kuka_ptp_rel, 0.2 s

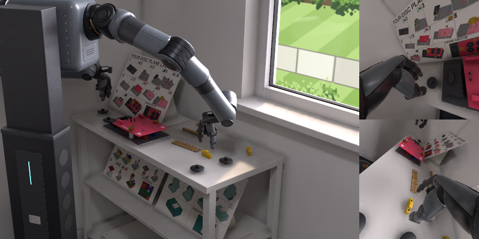R joints -36 73 -12 78 -37 44 66, 282 -513 66, 0 1 -100, 70 71 0, 40, tips 17 7 124, 27 85 125, 6 44 75, -13 40 66. L joints 23 32 -66 112 -3 -83 81, 471 34 140, 0 0 -100, -99 -11 0, 28, tips 17 -25 123, 26 -69 124, 6 -70 125, -13 -41 66. Torso joints 771. Base. Camera -1542 -1036 849, 89 31 -34, 33 -94 0

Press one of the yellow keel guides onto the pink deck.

R: PTP_REL {A1 0.26, A2 -0.26, A3 -0.27, A4 -0.28, A5 -0.07, A6 -0.01, A7 -0.20}
R: GRIP(40.7)
L: PTP_REL {A1 -0.03, A2 0.06, A3 0.02, A4 0.06, A5 0.00, A6 0.02, A7 0.00}
L: GRIP(28.3)
